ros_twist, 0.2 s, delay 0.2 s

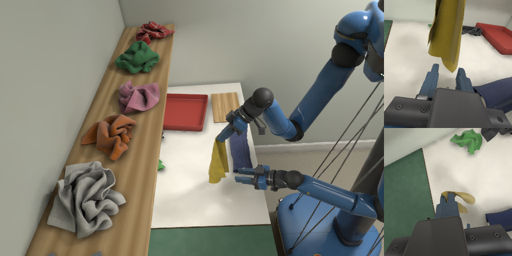R 585 5 1083, 66 9 -74, -9 -98 -20, 2. L 510 32 877, 89 -36 -28, -38 -93 0, 36. Base. Camera 630 775 1855, 6 -73 -68, -100 -1 -8

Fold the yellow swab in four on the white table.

right_twist: {linear: {x: 0.000, y: 0.000, z: 0.000}, angular: {x: 0.00, y: 0.00, z: 0.00}}
right_gripper: {position: 0.000}
left_twist: {linear: {x: 0.012, y: -0.016, z: -0.001}, angular: {x: 0.00, y: 0.00, z: 0.04}}
left_gripper: {position: 0.036}
cmd_vel: {linear: {x: 0.000, y: 0.000}, angular: {z: 0.00}}
